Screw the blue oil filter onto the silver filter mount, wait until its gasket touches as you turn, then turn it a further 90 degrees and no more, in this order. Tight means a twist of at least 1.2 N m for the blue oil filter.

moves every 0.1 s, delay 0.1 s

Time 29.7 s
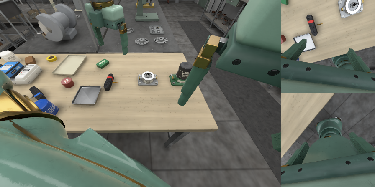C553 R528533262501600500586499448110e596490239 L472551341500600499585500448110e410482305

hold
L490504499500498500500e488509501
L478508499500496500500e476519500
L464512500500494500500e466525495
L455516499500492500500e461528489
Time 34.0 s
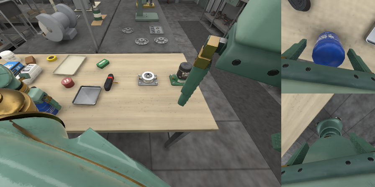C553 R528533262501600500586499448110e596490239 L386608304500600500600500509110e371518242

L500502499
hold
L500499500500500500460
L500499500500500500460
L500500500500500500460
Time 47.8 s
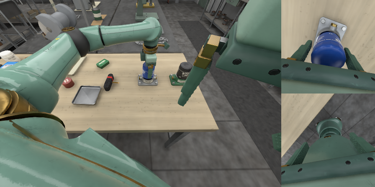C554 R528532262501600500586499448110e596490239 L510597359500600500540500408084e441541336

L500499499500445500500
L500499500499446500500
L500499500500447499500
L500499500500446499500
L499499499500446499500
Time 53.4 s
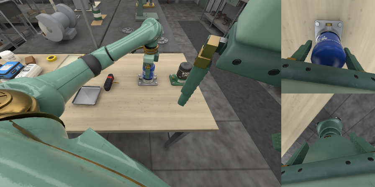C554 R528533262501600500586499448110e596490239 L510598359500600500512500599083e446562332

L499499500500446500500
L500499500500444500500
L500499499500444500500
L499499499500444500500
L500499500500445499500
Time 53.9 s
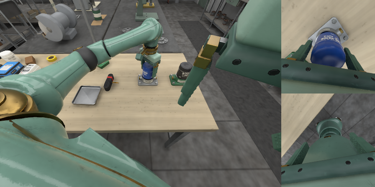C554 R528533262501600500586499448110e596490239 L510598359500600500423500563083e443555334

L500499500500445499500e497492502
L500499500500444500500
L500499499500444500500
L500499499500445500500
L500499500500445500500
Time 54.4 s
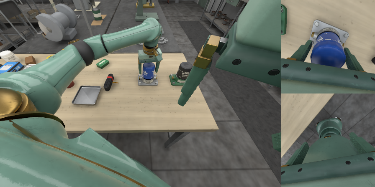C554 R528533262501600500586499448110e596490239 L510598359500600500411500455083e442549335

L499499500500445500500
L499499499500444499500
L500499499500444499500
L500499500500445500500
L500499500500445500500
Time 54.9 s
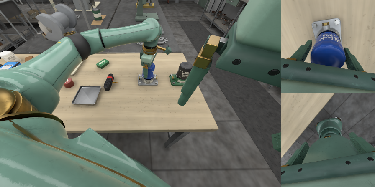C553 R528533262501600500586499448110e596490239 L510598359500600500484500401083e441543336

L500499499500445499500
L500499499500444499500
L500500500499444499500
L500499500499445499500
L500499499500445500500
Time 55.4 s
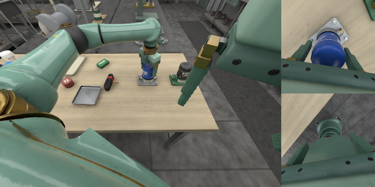C553 R528533262501600500586499448110e596490239 L510598359500600500577500437083e441538336

L499499499500445500500
L500499500500445499500
L500499500500445499500
L500499499500444500500
L500499499500444500500
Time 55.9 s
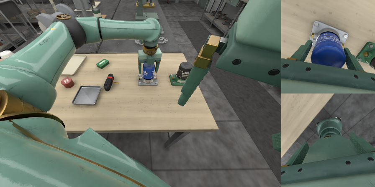C554 R528533262501600500586499448110e596490239 L510598359500600500594500534083e442532336

L500499500500448499500
L500499500500468499500
hold
hold
L500500499500500500460
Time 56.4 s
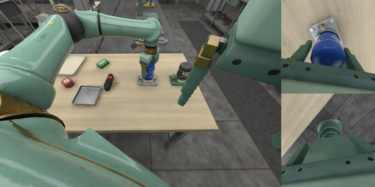C554 R528533262501600500586499448110e596490239 L510597359500600500558500582083e442529336

L499500499500500500460
L499499500500500500460
L500499500500500500490
L500499500500504500490
L500499500500524500490
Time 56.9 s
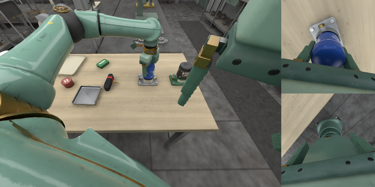C553 R528533262501600500586499448110e596490239 L510597359500600500559500581068e442529336

L499500500500544500500
L499500500500553500500
L499500500500555500500
L499500500500556501500
L499500500501555501500
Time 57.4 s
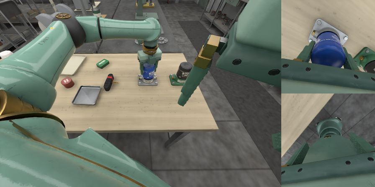C553 R528533262501600500586499448110e596490239 L510598359500600500600500510068e441535337

L499500500501555501500
L499500500501556501500
L499500500501556501500
L499500500501556501500
L499500500501555501500
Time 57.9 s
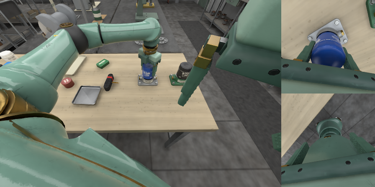C554 R528533262501600500586499448110e596490239 L510598359500600499550499413067e441541336

L499500500501556500500
L499500500501556500500
L499500500501556500500
L499500500501555500500
L499500500501555500500
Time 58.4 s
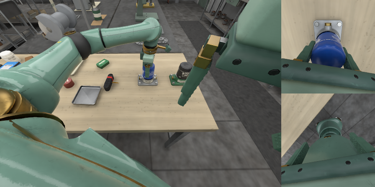C554 R528533262501600500586499448110e596490239 L510598359500600499459499409067e441546336

L499500500501556500500
L499500500501556500500
L499500500501556500500
L499500500501556500500
L499500500501555499500
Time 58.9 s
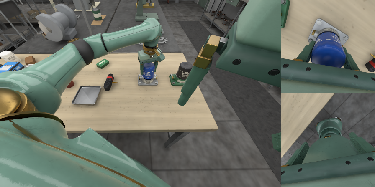C553 R528533262501600500586499448110e596490239 L510598359499600499400499500067e443552335

L499500500501556499500
L499500500501555499500
L499500500500555500500
L499500500500555500500e504515495
L499500499500556500500
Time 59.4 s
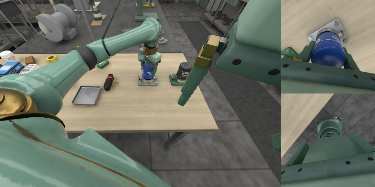C554 R528533262501600500586499448110e596490239 L510598359499600500450500587067e444558333

L499500499500556500500
L499500499500552500500
L499500499500532500500
L499500499500511500500
L499500499500502500500
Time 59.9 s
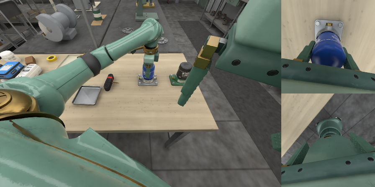C554 R528533262501600500586499448110e596490239 L510598359500600500518500598067e446563332

hold
hold
L499500499500499500516
hold
L500500499
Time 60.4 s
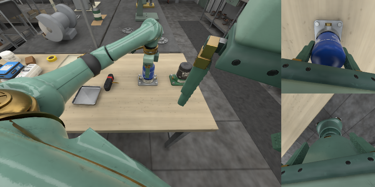C554 R528533262501600500586499448110e596490239 L510598359500600500519500598083e446563331

hold
L501499499500496500500
L500499499500477500500
L500499500500456499500
L500499500500446499500
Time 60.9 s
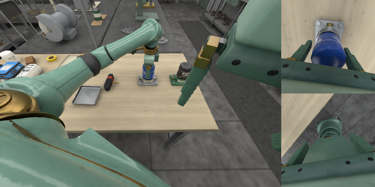C554 R528533262501600500586499448110e596490239 L510598359500600500495500600083e445561332

L500499499500444500500
L499499500500444500500e497491503
L499499500500444499500
L500499499500445499500
L500499499500445500500
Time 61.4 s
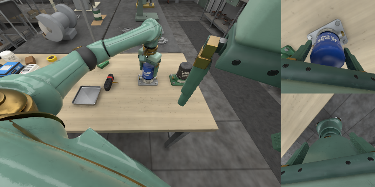C554 R528533262501600500586499448110e596490239 L510598359500600500411500546083e443555334

L500499500500444500500
L500499500500444500500
L500499500500445499500
L500499500500445499500
L499499499500444500500
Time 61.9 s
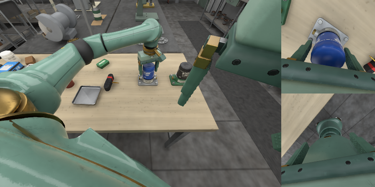C554 R528533262501600500586499448110e596490239 L510598359500600500416500446083e441548335

L499499499500445500500
L500499500500445499500
L500499500499444499500
L500499499499444500500
L500499499500445500500
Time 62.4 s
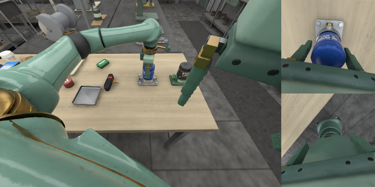C554 R528533262501600500586499448110e596490239 L510598359500600500515500401083e441542336

L500500499500445500500
L500500500500444499500
L500499500500444499500
L500499499500444499500
L500499499500445500500
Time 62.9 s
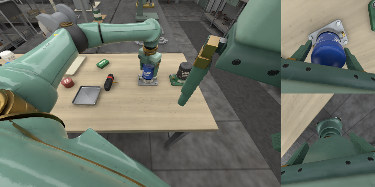C554 R528533262501600500586499448110e596490239 L510598359500600500589500454083e441537336

L500499500500445500500
L500499500500445499500
L499499499500445499500
L499499499500444499500
L500499500500448499500
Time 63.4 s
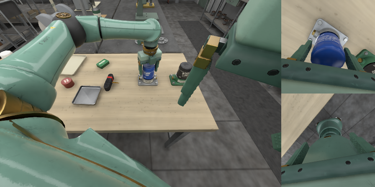C554 R528533262501600500586499448110e596490239 L510598359500600500578500562083e442531336

L500499500500468499500
L500499500500489500500
hold
L500499499500500500460
L500499499500501500460
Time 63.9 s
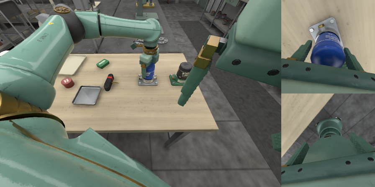C554 R528533262501600500586499448110e596490239 L510598359500600500557500582083e442529336

L500499500500501500460
L500500500500500500490
L500500500500504500490
L500500500500523500490
L500500500500544500500
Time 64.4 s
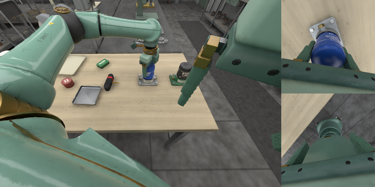C553 R528533262501600500586499448110e596490239 L510598359500600500563500578068e442530337

L500500500500554500500
L500500500500555501500
L499500500500556501500
L499500500500556501500
L499500500501556501500
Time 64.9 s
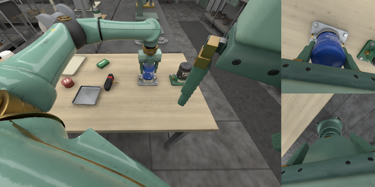C554 R528533262501600500586499448110e596490239 L510598359500600500599500489068e441537337

L499500500501556501500
L499500500501555501500
L499500500501556501500
L499500500501556501500
L499500500501556501500
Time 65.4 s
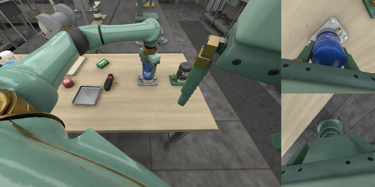C553 R528533262501600500586499448110e596490239 L510598359500600499540499408068e441542336

L499500500501555500500
L499500500502556500500
L499500500502556500500
L499500500502556500500
L499500500501556500500
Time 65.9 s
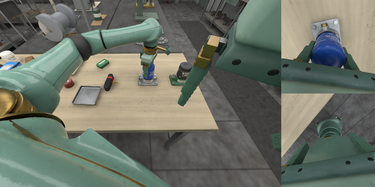C554 R528533262501600500586499448110e596490239 L510598359500600499441499419068e442548336

L499500500501556500500
L499500500501555500500
L499500500501556499500
L499500500501555499500
L499500500501556499500
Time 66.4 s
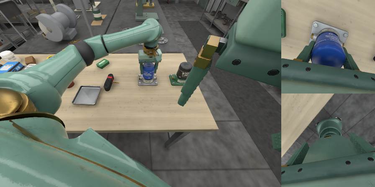C553 R528533262501600500586499448110e596490239 L510598359499600499401499511068e443553335

L499500500501556499500
L500500500501555499500
L500500500500555499500e504515496
L500500500500556500500
L500500500500556500500
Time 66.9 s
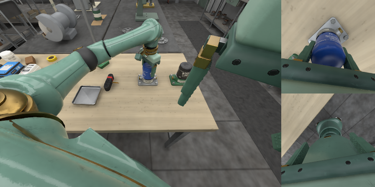C553 R528533262501600500586499448110e596490239 L510598359499600500459500591068e445560333

L500500499500552500500
L500500499500532500500
L499500499500511500500
hold
hold
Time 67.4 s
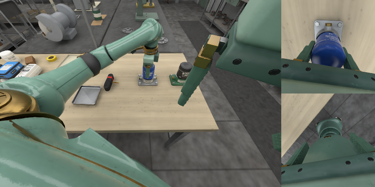C554 R528533262501600500586499448110e596490239 L510598359500600500519500598068e446562332

L500500499500500500516
hold
hold
hold
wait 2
L499500500500496500500
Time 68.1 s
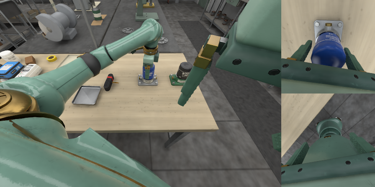C554 R528532262501600500586499448110e596490239 L510598359500600500518500598084e446563332

L499499500500477500500
L500499500500457499500
L500499500500447499500e496491503
L500499499500446500500
L500499499500446500500
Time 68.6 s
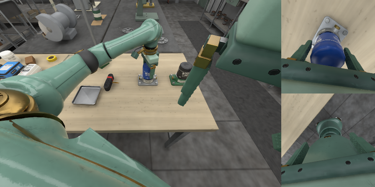C554 R528533262501600500586499448110e596490239 L510598359500600500448500585084e444558333

L500499500500445499500
L500499500500445499500
L500499499500446500500
L499499499500446500500
L499499500500445500500
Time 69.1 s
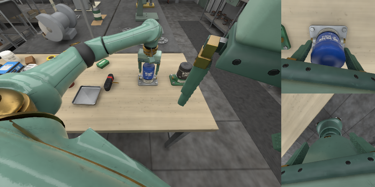C554 R528533262501600500586499448110e596490239 L510598359500600500401500489084e442552335

L500499500500446500500
L500499500500446499500
L500500499500446499500
L499500499500446500500
L500499500500446500500
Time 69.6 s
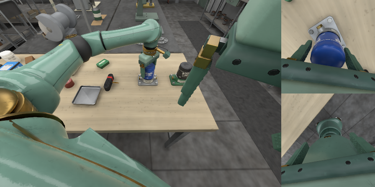C554 R528533262501600500586499448110e596490239 L510598359500600500448500415084e441546336

L500499500500449499500
L500499499499468499500
L500499499499489500500
hold
L500500500500501500460
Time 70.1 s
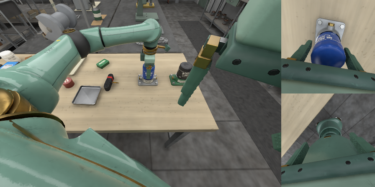C554 R528533262501600500586499448110e596490239 L510598359500600500495500400084e441543336

L499499500500501500460
L499499499500500500460
L499499500501500500490
L499499500501504500490
L499499500501522500490
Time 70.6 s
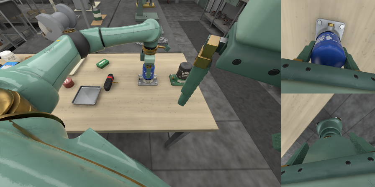C554 R528533262501600500586499448110e596490239 L510598359500600499492500400068e441544336

L499499500501542500500
L499499500501552500500
L499499500501553500500
L499499500501553500500e502514498
L499499500501553500500
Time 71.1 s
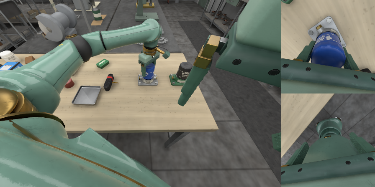C554 R528533262501600500586499448110e596490239 L510598359500600499412500453067e441549335

L499499500501554500500
L499499500501549500500
L499499500501531500500
L499499500501511500500
hold
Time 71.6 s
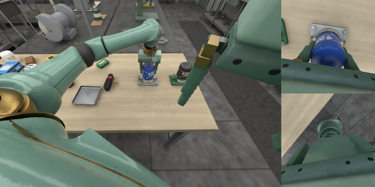C554 R528532262501600500586499448110e596490239 L510598359500600499400500509068e442553334

L499499500501500500500
hold
L499499500501501500500
L499499500501509500500
L499499500501518500500
L499499500501523500500
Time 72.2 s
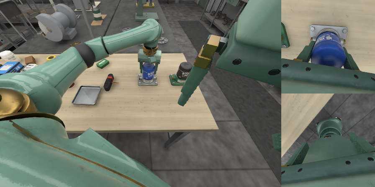C554 R528533262501600500586499448110e596490239 L510598359500600499403500523068e443554334

L499499500501524500500
L499499500501524500500
L499499500501525500500
L499499500501525500500
L499499500501525500500
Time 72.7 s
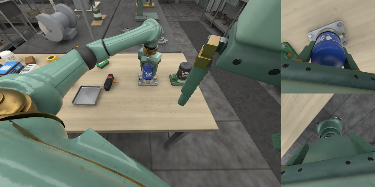C554 R528532262501600500586499448110e596490239 L510598359500600499421500562067e443556334

L499499500501526500500
L499499500501527500500
L499499500501527500500
L499499500501526500500
L499499500501517500500
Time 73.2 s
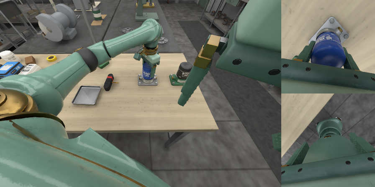C553 R528532262501600500586499448110e596490239 L510598359500600499454500589067e444558333

L499499500501509500500
hold
hold
L499499500501504500516
hold
